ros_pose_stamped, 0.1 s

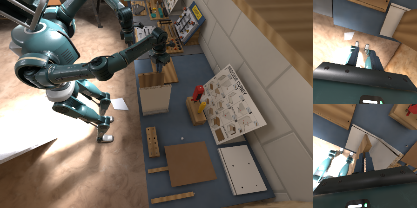R 623 -169 1106, 1 -2 -100, 64 -77 2, 6. L 470 37 1112, -1 1 -100, 3 -100 -1, 34. Base. Camera 508 -777 1712, 9 53 -85, 99 -15 1
right_pose: {position: {x: 0.6233, y: -0.1694, z: 1.1058}, orientation: {x: 0.940, y: 0.341, z: 0.004, w: 0.010}}
right_gripper: {position: 0.0062}
left_pose: {position: {x: 0.4702, y: 0.0365, z: 1.1118}, orientation: {x: -1.000, y: -0.014, z: 0.003, w: 0.003}}
left_gripper: {position: 0.0339}
base: {forward: 0.0000, left: 0.0000, turn_left: 0.000}

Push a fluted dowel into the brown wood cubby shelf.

right_pose: {position: {x: 0.6219, y: -0.1699, z: 1.0988}, orientation: {x: 0.940, y: 0.341, z: 0.001, w: 0.010}}
right_gripper: {position: 0.0002}
left_pose: {position: {x: 0.4707, y: 0.0363, z: 1.1113}, orientation: {x: -1.000, y: -0.014, z: 0.004, w: 0.003}}
base: {forward: -0.0001, left: -0.0001, turn_left: 0.000}
